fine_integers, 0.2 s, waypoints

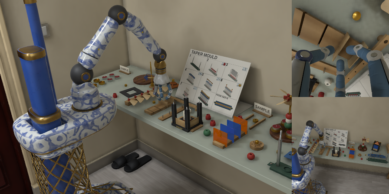R 489 -93 62, 0 0 -100, 100 1 0, 28, tips 0 -22 146, 19 11 146, -19 11 146. Base. Camera -662 -1449 891, 55 72 -42, 77 -63 -8
48856,-9317,6214,22096,22317,47,2807,0,-2201,14631,1891,1082,14635,-1925,1128,14645,0,0,0

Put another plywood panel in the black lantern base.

48994,-9392,4613,22088,22318,55,2797,0,-2150,14630,1903,1081,14630,-1931,1141,14641,19,5,1
